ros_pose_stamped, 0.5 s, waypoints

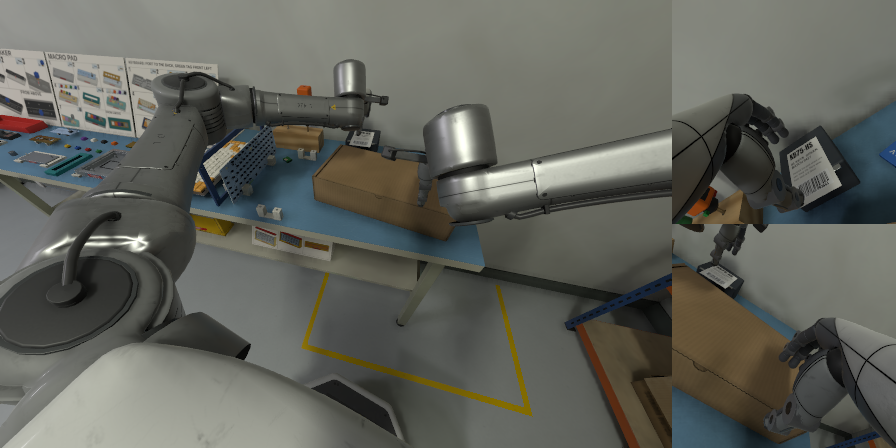R 583 41 159, 20 0 -98, 98 4 20, 69, tips 12 9 134, 25 93 135, 7 93 135, -11 93 132. L 846 299 154, 30 6 -95, -93 -21 -31, 71, tips 12 -8 134, 25 -94 136, 6 -95 136, -12 -95 131. Base. Camera 126 38 481, 60 30 -74, 45 -89 0
right_pose: {position: {x: 0.5827, y: 0.0407, z: 0.1586}, orientation: {x: 0.691, y: 0.716, z: 0.070, w: 0.069}}
right_gripper: {position: 0.0685}
right_thumb: {thumb_x: 0.0117, thumb_y: 0.0087, thumb_z: 0.1344}
right_index: {index_x: 0.0253, index_y: 0.0934, index_z: 0.1355}
right_middle: {middle_x: 0.0066, middle_y: 0.0935, middle_z: 0.1352}
right_ring: {ring_x: -0.0112, ring_y: 0.0934, ring_z: 0.1315}
left_pose: {position: {x: 0.8457, y: 0.2990, z: 0.1536}, orientation: {x: -0.770, y: 0.618, z: -0.099, w: 0.121}}
left_gripper: {position: 0.0706}
left_thumb: {thumb_x: 0.0115, thumb_y: -0.0077, thumb_z: 0.1341}
left_index: {index_x: 0.0247, index_y: -0.0943, index_z: 0.1355}
left_middle: {middle_x: 0.0062, middle_y: -0.0948, middle_z: 0.1356}
left_ring: {ring_x: -0.0116, ring_y: -0.0953, ring_z: 0.1312}
base: {forward: 0.0000, left: 0.0000, turn_left: 0.000}

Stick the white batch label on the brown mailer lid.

right_pose: {position: {x: 0.6160, y: -0.0558, z: 0.1966}, orientation: {x: 0.692, y: 0.712, z: 0.087, w: 0.088}}
right_gripper: {position: 0.0696}
right_thumb: {thumb_x: 0.0117, thumb_y: 0.0082, thumb_z: 0.1344}
right_index: {index_x: 0.0253, index_y: 0.0940, index_z: 0.1355}
right_middle: {middle_x: 0.0066, middle_y: 0.0940, middle_z: 0.1350}
right_ring: {ring_x: -0.0112, ring_y: 0.0943, ring_z: 0.1315}
left_pose: {position: {x: 0.8467, y: 0.2988, z: 0.1532}, orientation: {x: -0.770, y: 0.618, z: -0.098, w: 0.121}}
left_gripper: {position: 0.0713}
left_thumb: {thumb_x: 0.0118, thumb_y: -0.0074, thumb_z: 0.1341}
left_index: {index_x: 0.0247, index_y: -0.0947, index_z: 0.1360}
left_middle: {middle_x: 0.0062, middle_y: -0.0950, middle_z: 0.1357}
left_ring: {ring_x: -0.0116, ring_y: -0.0948, ring_z: 0.1312}
base: {forward: 0.0001, left: -0.0001, turn_left: 0.000}
